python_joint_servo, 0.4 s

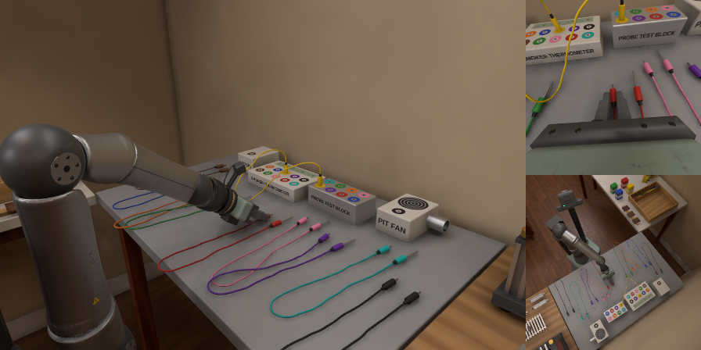R joints -32 -10 -24 134 -83 23 -86, 504 -31 15, 77 -24 -59, -30 -95 0, 11. Torso joints 268. Base. Camera -184 -533 469, 75 54 -37, 57 -82 -3
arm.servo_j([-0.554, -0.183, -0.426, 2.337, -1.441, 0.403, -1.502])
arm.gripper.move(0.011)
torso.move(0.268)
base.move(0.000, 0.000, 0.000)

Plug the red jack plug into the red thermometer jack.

arm.servo_j([-0.736, -0.257, -0.604, 2.265, -1.013, 0.450, -1.878])
arm.gripper.move(0.000)
